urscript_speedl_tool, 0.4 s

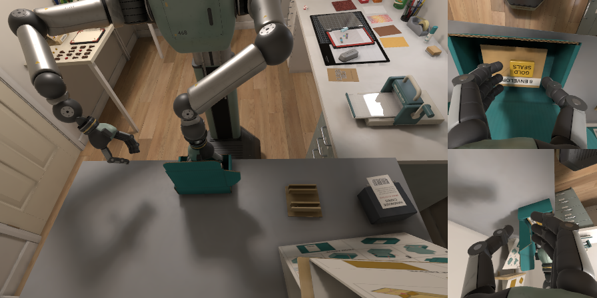R -419 653 447, 48 86 -19, 35 0 94, 31, tips 0 -25 145, 23 23 146, 0 23 146, -23 23 146. L -151 754 446, 0 100 1, 100 0 -4, 68, tips 0 44 145, 23 -41 146, 0 -42 146, -23 -42 146. Base. Camera 1666, -9 82 56, 99 11 0

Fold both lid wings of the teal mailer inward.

speedl(in_tool([-0.100, -0.034, 0.080, -0.29, -0.60, -0.33]), a=5) # right
rq_move(189) # right
set_thumb([0.000, 0.000, 0.000]) # right
set_index([0.000, 0.000, 0.000]) # right
set_middle([0.000, 0.000, 0.000]) # right
set_ring([0.000, 0.000, 0.000]) # right
speedl(in_tool([0.011, 0.109, -0.123, 0.08, -0.20, 0.77]), a=5) # left
rq_move(179) # left
set_thumb([0.000, -0.032, 0.000]) # left
set_index([0.000, 0.033, 0.000]) # left
set_middle([0.000, 0.034, 0.000]) # left
set_ring([0.000, 0.034, 0.000]) # left
set_base([0.000, 0.000, 0.000])
